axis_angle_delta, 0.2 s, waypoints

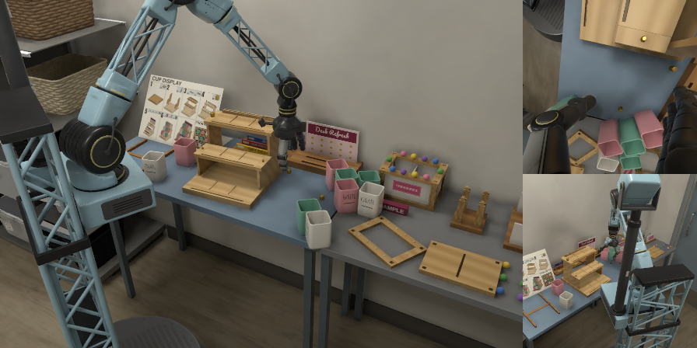R 688 -30 176, -3 -2 -100, 76 65 -3, 122, tips 0 -36 175, 30 110 168, 0 109 169, -30 109 168. Base. Camera -137 -1249 1020, 43 74 -52, 85 -52 -3

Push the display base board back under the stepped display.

position: -0.9 -0.6 -3.0; rotation: -0.12 0.09 0.99 9.7; gripper: 12.2; thumb: 0.0 0.0 0.0; index: 0.0 -0.1 0.0; middle: 0.0 0.0 -0.1; ring: 0.0 0.1 0.0
base: 0.0 0.0 0.0
